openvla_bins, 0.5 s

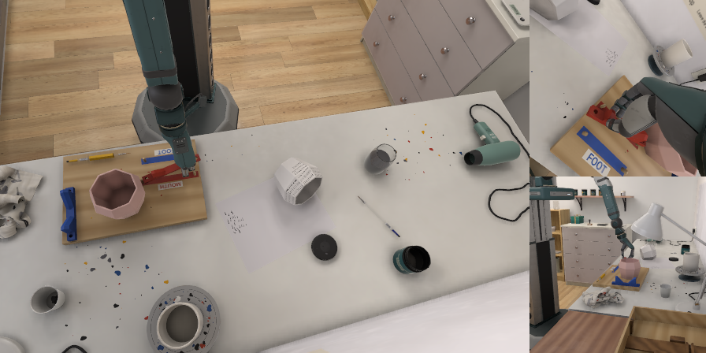R -223 -45 875, -24 18 96, 28 95 -11, 13, tips 15 31 123, 20 60 125, 4 59 123. Base. Camera 891, 12 -39 -91

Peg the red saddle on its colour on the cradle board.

124 144 126 119 144 143 0 128 128 128 128 128 128 128 128 128 128 128 128
